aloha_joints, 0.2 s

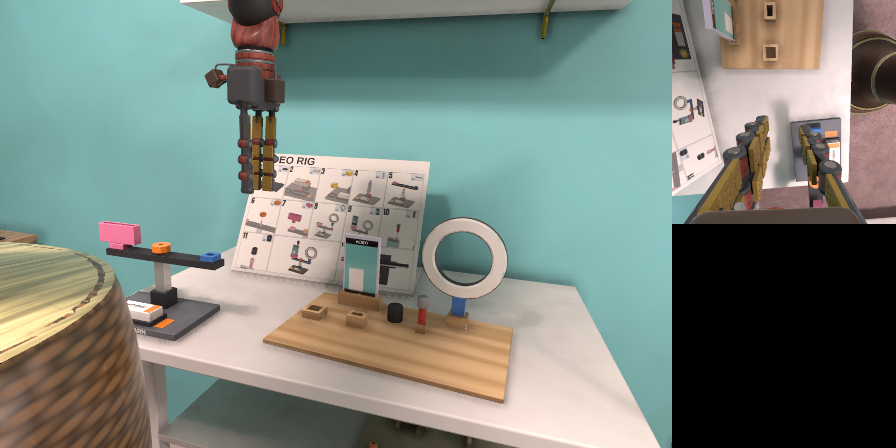R joints 5 6 31 98 1 46 89, 543 -44 1045, -1 1 -100, -100 8 1, 34. Torso joints 279. Camera -148 -388 1142, 94 27 -22, 28 -96 3
[0.092, 0.102, 0.545, 1.705, 0.013, 0.796, 1.550, 0.25, 0.279]

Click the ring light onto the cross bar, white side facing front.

[0.195, 0.144, 0.535, 1.658, -0.004, 0.807, 1.466, 0.25, 0.279]
